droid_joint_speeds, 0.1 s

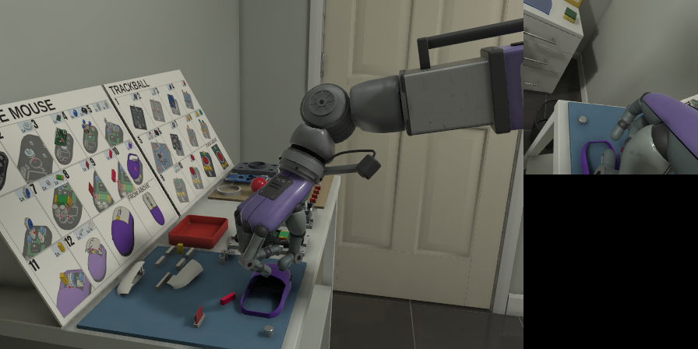R joints -12 78 77 34 -61 -69, 611 218 58, -1 -1 -100, 38 93 -2, 1, tips 18 33 104, 18 62 104, 7 36 86, -8 31 79, -18 32 70. Torso joints 698. Base. Camera 338 726 371, 48 -83 -29, -87 -50 1

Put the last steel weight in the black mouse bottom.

[-0.31, -0.12, -0.035, -0.26, 0.50, 0.79, 0.99, 0.000, 0.000, 0.000, 0.000, 0.000, 0.000, 0.000, 0.000, 0.000, 0.000, 0.000, 0.000, 0.000, 0.000, 0.000, 0.000, 0.000, 0.000, 0.00]
